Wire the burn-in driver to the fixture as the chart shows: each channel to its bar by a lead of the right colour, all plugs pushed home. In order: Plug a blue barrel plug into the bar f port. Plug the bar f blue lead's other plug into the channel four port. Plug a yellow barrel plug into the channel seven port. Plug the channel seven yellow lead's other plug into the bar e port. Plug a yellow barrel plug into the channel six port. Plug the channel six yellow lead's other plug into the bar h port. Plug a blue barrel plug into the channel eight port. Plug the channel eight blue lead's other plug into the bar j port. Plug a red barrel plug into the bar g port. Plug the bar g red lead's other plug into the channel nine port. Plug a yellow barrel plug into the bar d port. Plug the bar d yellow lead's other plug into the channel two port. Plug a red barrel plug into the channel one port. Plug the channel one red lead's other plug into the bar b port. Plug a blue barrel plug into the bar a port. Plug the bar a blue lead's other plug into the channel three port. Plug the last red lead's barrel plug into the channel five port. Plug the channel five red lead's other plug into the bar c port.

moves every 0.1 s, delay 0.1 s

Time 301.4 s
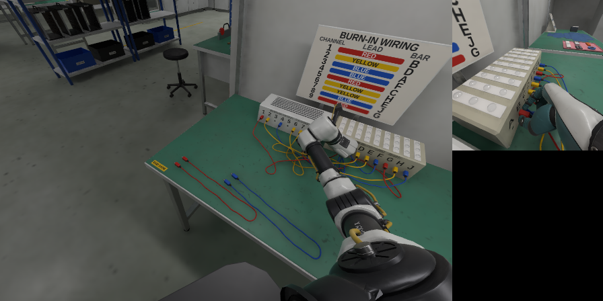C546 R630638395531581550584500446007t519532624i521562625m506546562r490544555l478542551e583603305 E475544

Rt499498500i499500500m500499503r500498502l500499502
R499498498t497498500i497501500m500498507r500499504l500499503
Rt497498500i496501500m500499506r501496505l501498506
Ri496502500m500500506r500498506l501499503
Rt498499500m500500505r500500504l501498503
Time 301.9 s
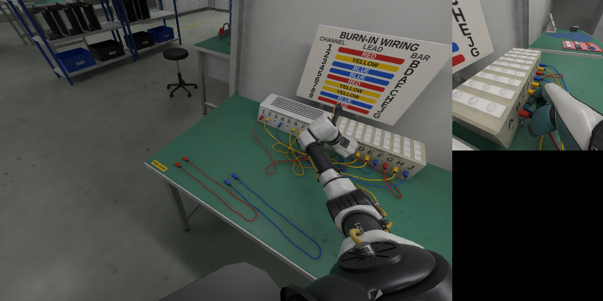C546 R630638395531581550584500446008t516530624i517563625m506544568r490540560l478540555e583604305 E475544

Rm500500502r500501503l501499503
Rt499498500i499501500m500500502r500500502
R498494497500500499500t500497500i499502500m500500502r500500502l500500502
R496489494500500497500r500500502
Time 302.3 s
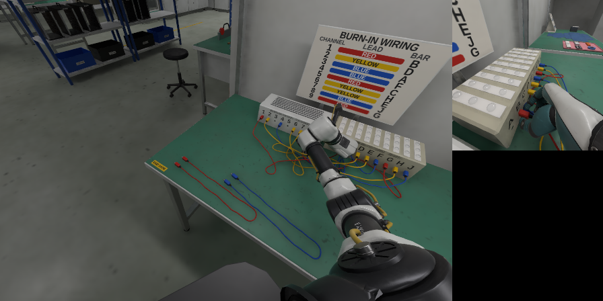C546 R630638395531581550584500446011t515529624i516565625m506544572r490541564l479539558e584604305 E475544

R491482490498497495500l500500501
R486479486493492495500m500499501
R480478486487485495500
R474481488481478497500
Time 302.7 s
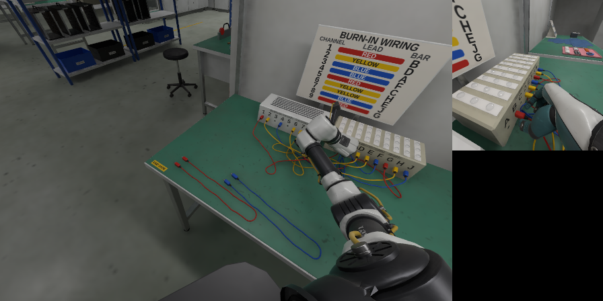C546 R626631391533582547588492452013t515527624i515566625m506544574r490541566l479539559e588604300 E475544

R470484490478473498500
R468487493478471500500
R467491494478471500500
R466493495479470500500
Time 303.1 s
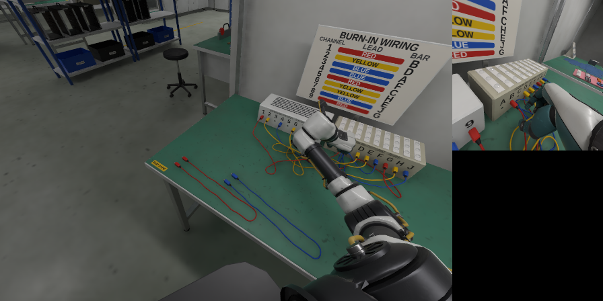C546 R614627388521593532598481491013t515527624i515566625m506543574r490541566l479539559e593603296 E475544

R465495495480469500500
R464495496481468501500
R464496495481467500500
R464497495483467500500
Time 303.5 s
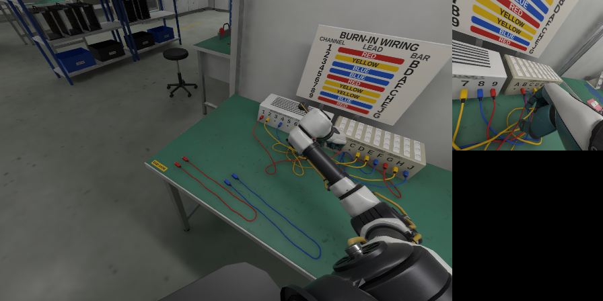C546 R600625385512599512592485536013t515527624i515566625m506543574r490541566l479539559e595602295 E475544

R463497494484467500500
R463497494485467500500
R463498493486466500500
R463499493488465500500
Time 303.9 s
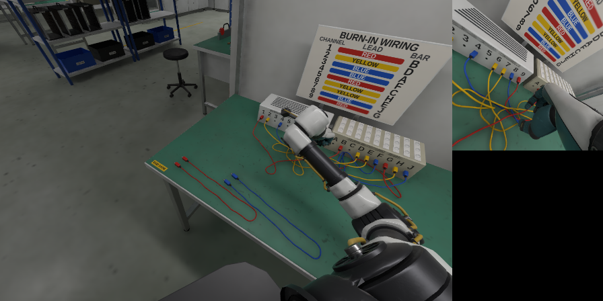C546 R586625382511599495566496575013t515527624i515566625m506543574r490541566l479539559e595603295 E475544

R463499492489465500500
R463499492490465500500
R463498492491465500500
R463499491492464499500
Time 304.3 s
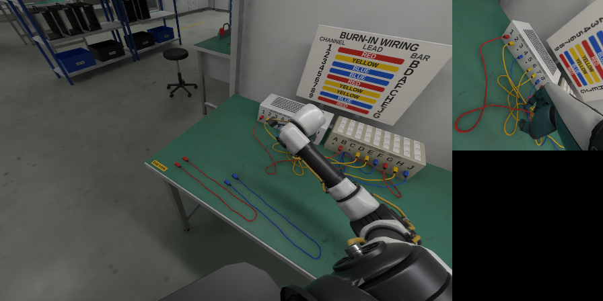C546 R570625378517598486518510598013t515527624i515566625m506543574r490541566l479539559e594604295 E475544

R463499490494463500500
R463500490495463500500
R465500489497463500500
R465500489498464500500
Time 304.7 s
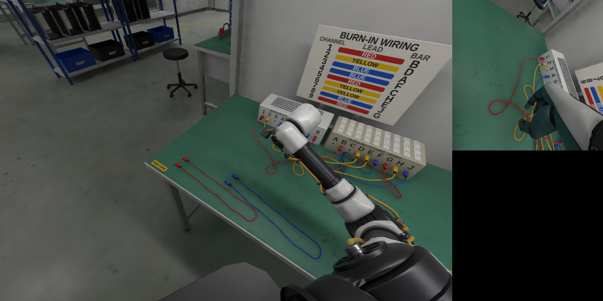C546 R558626375524596489475517595013t515527624i515566625m506543574r490541566l479539559e591606295 E475544

R466500487499464500500
R466500487500463501500
R467500486502463501500
R468500486503463501500
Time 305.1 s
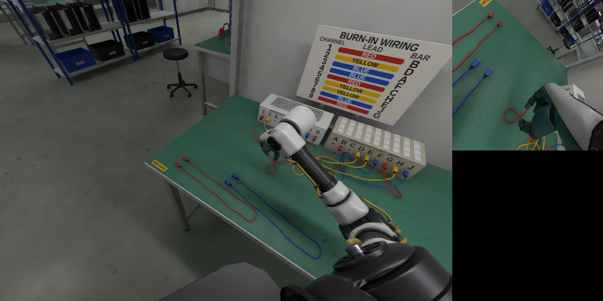C546 R545626371526596501432518571013t515527624i515566625m506543574r490541566l479539559e590608294 E475544

R469500485504463501500
R469500485505463502500
R470501484506464503500
R471502484507465503500
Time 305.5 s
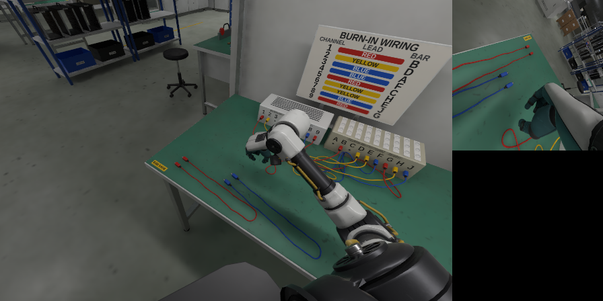C546 R533627366520596519406513531013t515527624i515566625m506543574r490541566l479539559e588610293 E475544

R472502483509464503500
R474502484510464504500
R475503484510465505500
R476504485511465506500
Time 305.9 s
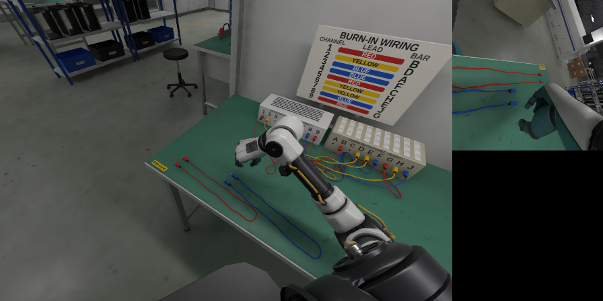C546 R522628360502593536402508484013t515527624i515566625m506543574r490541566l479539559e588611291 E475544

R478506486512467507500
R480507487512468508500
R484508490511472509500
R488510493508477509500
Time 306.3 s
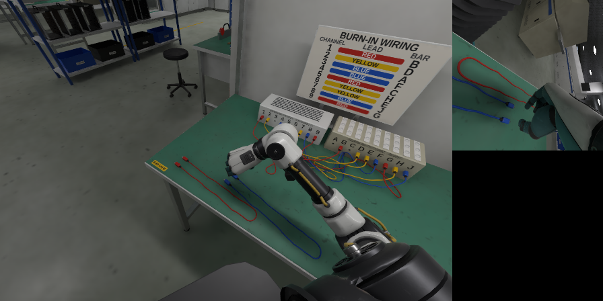C546 R513630355475585545417505444013t515527624i515566625m506543574r490541566l479539559e588612289 E475544

R493511497505484508500
R496511499501491506500
R498507500499497503500
R499503499
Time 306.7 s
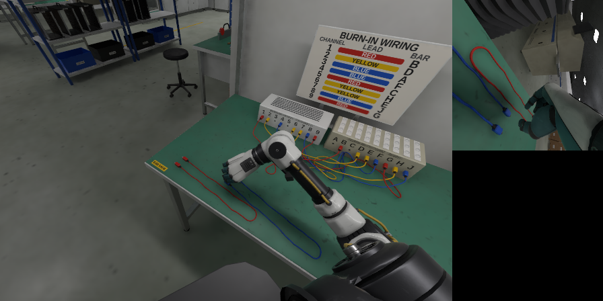C546 R510635354458580543429501429013t515527624i515566625m506543574r490541566l479539559e588612289 E475544

hold
hold
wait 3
R499499500
R499500500
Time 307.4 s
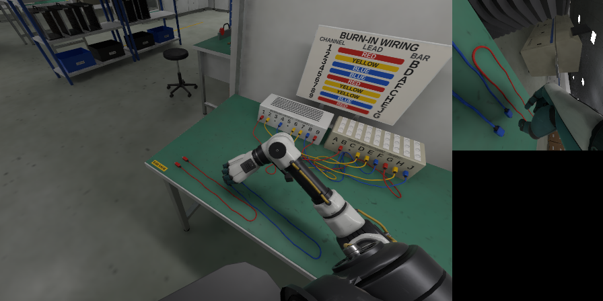C546 R510635354458580543429500430013t515527624i515566625m506543574r490541566l479539559e588612289 E475544

hold
hold
hold
R499505500
R498511502
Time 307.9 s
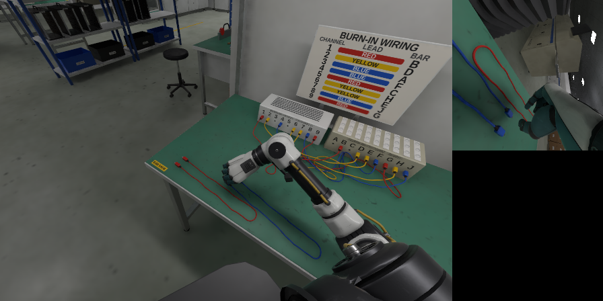C546 R510636354458580543429500430013t515527624i515566625m506543574r490541566l479539559e587613288 E475544

R498517502
R497519502500501500500
R498519501
R499516500
